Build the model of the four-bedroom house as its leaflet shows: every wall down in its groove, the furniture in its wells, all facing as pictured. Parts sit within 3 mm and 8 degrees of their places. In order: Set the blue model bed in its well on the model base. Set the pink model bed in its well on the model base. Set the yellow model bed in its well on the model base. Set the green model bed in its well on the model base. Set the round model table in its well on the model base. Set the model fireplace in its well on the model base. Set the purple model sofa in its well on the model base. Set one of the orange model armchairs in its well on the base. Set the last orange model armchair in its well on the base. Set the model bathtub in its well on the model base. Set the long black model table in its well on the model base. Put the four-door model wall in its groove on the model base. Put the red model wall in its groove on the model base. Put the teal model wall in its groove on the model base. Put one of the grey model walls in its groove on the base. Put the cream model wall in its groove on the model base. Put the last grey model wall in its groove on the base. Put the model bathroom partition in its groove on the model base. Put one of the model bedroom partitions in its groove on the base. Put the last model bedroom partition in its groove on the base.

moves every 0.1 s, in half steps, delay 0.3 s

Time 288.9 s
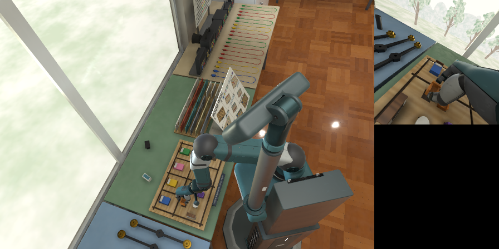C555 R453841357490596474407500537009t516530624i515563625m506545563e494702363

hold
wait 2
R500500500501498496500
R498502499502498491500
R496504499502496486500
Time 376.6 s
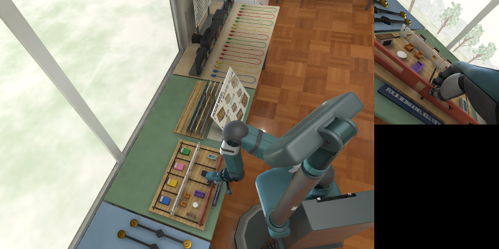C555 R495837380492600501409492540000t516539624i523553626m504555625e522699373

R500502500
hold
hold
Rt502510497i499494498m500497499
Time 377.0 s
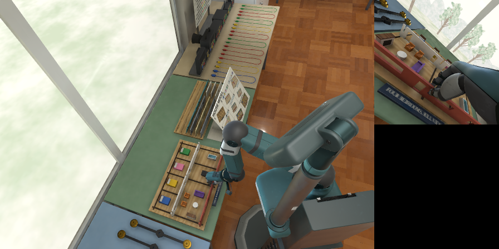C555 R495838380492600501409492540000t516539624i523553626m504555625e522699373

Rt499500500i500499500m500499500
Rt500498500i500502500m500502500
Rt500496500i500504500m500504500
Rt500494500i501511501m500507500
Rt500494499i499508499
Rt500497500i498504499m500502500
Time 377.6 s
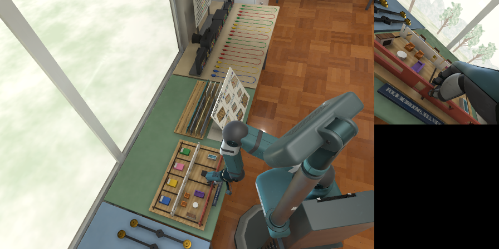C555 R495838380492600501409492540004t515537625i523555626m504556625e522699374

Ri498499499
hold
hold
hold
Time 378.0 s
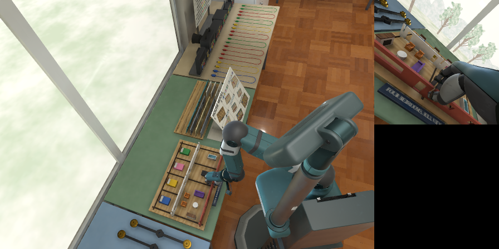C555 R495838380492600501409492540016t515532624i522562625m504561625e522699374

R497476498500498500500
R492452491500496500500
R466454469500488497500
R437472443502478494500
R412488424503470492500
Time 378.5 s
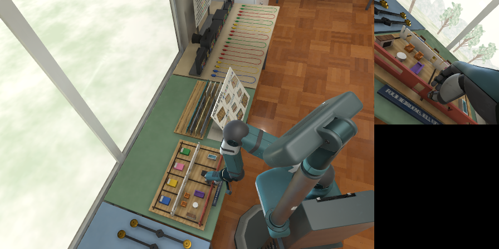C555 R494835380492600501408492539015t515532625i521561625m504561625e522698373

R400496413502468491500
R396498405502468491500
R397498404503470492500
R397498404502472494500
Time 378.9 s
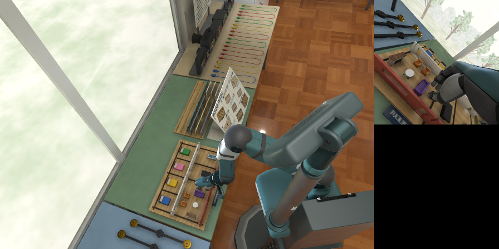C555 R480830368497600502403496522015t515532625i521561625m504561625e522690363

R400500406502474494500
R411498416504478495500
R424498428504482495500
R447498448502488497500
